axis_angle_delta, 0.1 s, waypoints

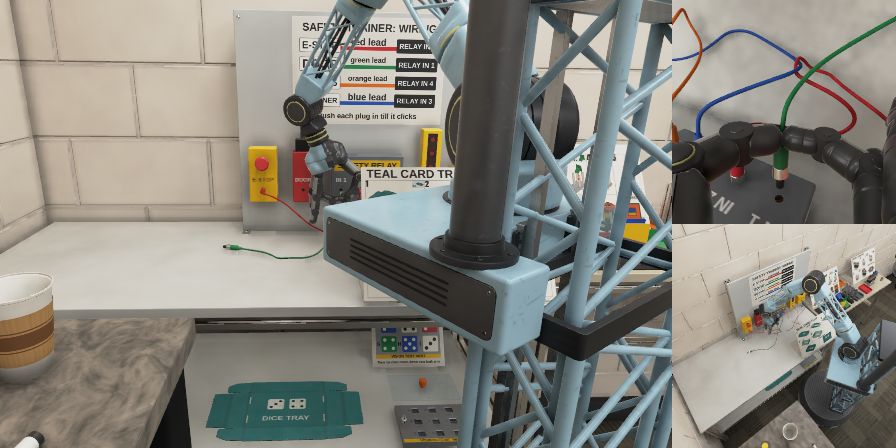R 694 -193 129, -18 -37 -91, 45 79 -41, 0, tips 0 -13 158, 30 102 174, 0 8 161, -30 93 177. Camera -358 591 474, 77 -56 -30, -58 -81 1

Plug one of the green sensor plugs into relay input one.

position: 0.5 -0.3 -0.1; rotation: 0.62 -0.17 -0.76 0.4; gripper: 0.1; thumb: 0.0 0.7 -0.4; index: 0.0 0.4 -0.3; middle: 0.0 -1.3 -0.8; ring: 0.0 0.1 0.0
